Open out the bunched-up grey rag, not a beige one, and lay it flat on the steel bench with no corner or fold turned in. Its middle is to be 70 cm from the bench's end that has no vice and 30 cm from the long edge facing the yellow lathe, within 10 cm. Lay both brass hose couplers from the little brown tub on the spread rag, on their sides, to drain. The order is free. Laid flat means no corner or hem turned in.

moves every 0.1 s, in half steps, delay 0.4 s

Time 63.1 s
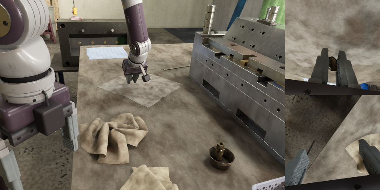C528 R462570318499600500554501584094e414463320 L495604476485584553405502470018e480491435

L498498501
L498502501
L498506501
L497506499
L497506499
L497506499
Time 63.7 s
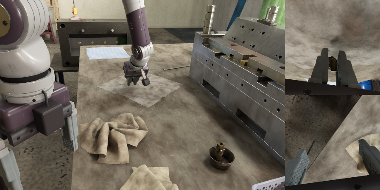C528 R462570318499600500554501584094e414463320 L495606476484583553404500471018e481492434

L497506499
hold
hold
hold
L498496501502500499518
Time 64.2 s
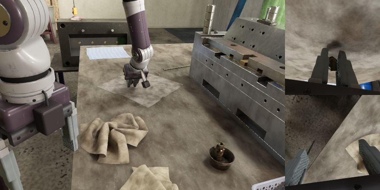C528 R462570318499600500554501584094e414463320 L495608476484583553404500471018e481494435

hold
L497496499
hold
hold
hold
L497482499
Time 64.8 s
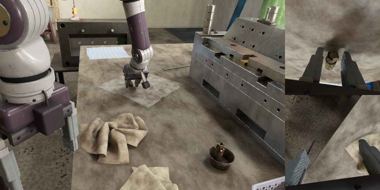C528 R462570318499600500554501584094e414463320 L495608476484583554404500471036e481495435

L497456499
L510438488497502493500
L530436467494504479500
L547444450492504469503
L557460442489506466500
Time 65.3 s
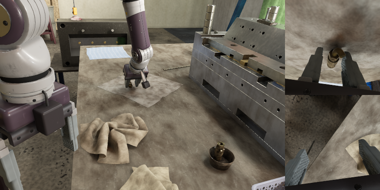C528 R462570318499600500554501584094e414463320 L495604476484583554404501471036e480491434

L562470440486506463500
L564472437483504462500
L561470436479504463500
L562468433476504466500
L561470431474504467500
